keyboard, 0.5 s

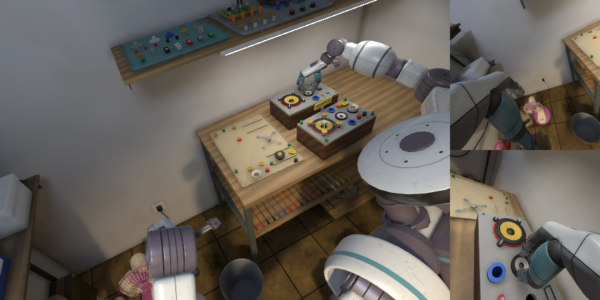R 341 806 1239, -1 100 0, -97 -1 25, 25, tips 22 37 152, 33 81 154, 9 83 154. L -231 651 301, 0 100 1, 69 0 -72, 119, tips 21 14 152, 30 -130 154, 6 -130 154. Base. Camera 944, -11 69 72, 99 16 0

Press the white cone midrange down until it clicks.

R> a3 r16 w1 i1 j1 z20 thumb 0 -4 1 index 1 2 0 middle 0 1 0
